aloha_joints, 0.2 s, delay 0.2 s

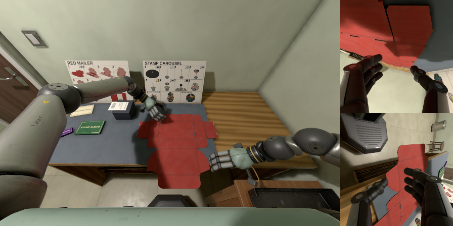R joints 109 94 -127 141 -51 13 46, 296 -210 77, 0 64 -77, 1 77 64, 36, tips 0 -28 145, 23 26 146, 0 26 146, -23 26 146. L joints 87 23 -113 58 -40 59 -41, 613 36 63, -27 -74 -61, 96 -19 -20, 63, tips 0 41 145, 23 -40 147, 0 -40 147, -23 -40 147. Torso joints 735. Base. Head 0 48. Camera 134 -4 609, 67 0 -75, 0 -100 0
[1.527, 0.398, -1.975, 1.012, -0.706, 1.023, -0.708, 0.50, 0.000, 0.041, 0.145, 0.023, -0.040, 0.147, 0.000, -0.040, 0.147, -0.023, -0.040, 0.147, 1.896, 1.640, -2.212, 2.463, -0.890, 0.235, 0.807, 0.28, 0.000, -0.028, 0.145, 0.023, 0.026, 0.146, 0.000, 0.026, 0.146, -0.023, 0.026, 0.146, 0.735, 0.000, 0.000, 0.000, 0.000, 0.838]

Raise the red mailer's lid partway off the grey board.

[1.526, 0.406, -1.969, 1.023, -0.706, 1.009, -0.705, 0.51, 0.000, 0.042, 0.145, 0.023, -0.040, 0.147, 0.000, -0.040, 0.147, -0.023, -0.040, 0.147, 1.896, 1.641, -2.212, 2.461, -0.893, 0.238, 0.799, 0.28, 0.000, -0.028, 0.145, 0.023, 0.026, 0.146, 0.000, 0.026, 0.146, -0.023, 0.026, 0.146, 0.735, 0.000, 0.000, 0.000, -0.001, 0.838]
